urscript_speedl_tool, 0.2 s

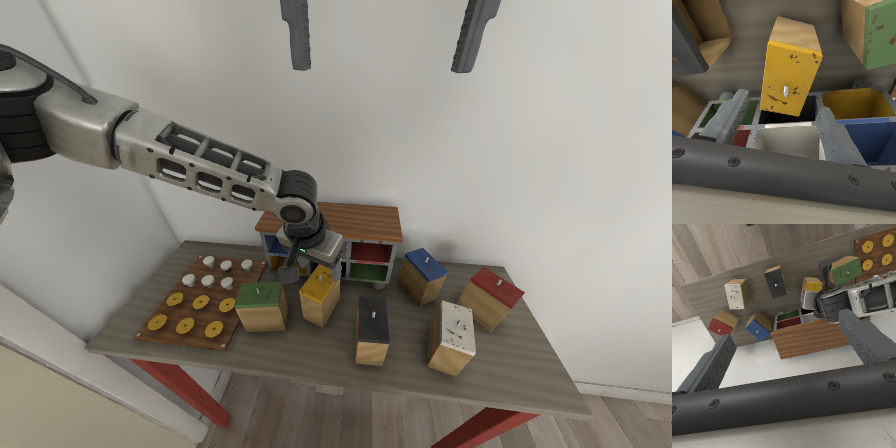R 33 4 213, 0 100 0, -99 0 16, 110. L -35 375 325, 11 97 21, -88 0 47, 72. Base. Camera 530, 0 62 79, 100 0 0

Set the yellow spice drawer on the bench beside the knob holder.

speedl(in_tool([0.000, 0.000, 0.000, 0.00, 0.00, 0.00]), a=5) # right
rq_move(0) # right
speedl(in_tool([-0.001, 0.003, 0.022, -0.02, -0.01, -0.06]), a=5) # left
rq_move(88) # left
set_base([0.000, 0.000, 0.00])
